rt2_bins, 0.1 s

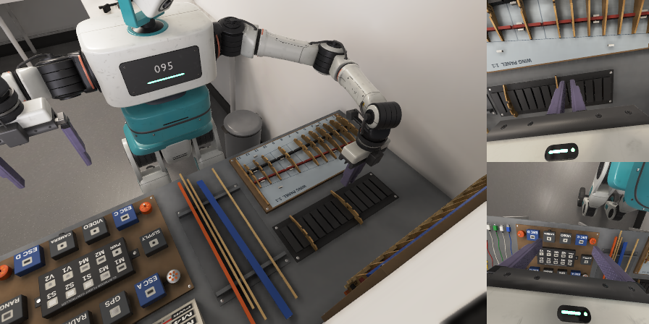R 270 -316 1052, 0 0 -100, 0 100 0, 128. L 525 398 866, -1 0 -100, -4 100 0, 13. Base. Camera 799 -117 1535, -56 30 -77, 47 88 1

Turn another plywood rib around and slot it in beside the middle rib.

0 128 128 128 128 128 128 0 137 121 125 128 128 128 228 128 128 128
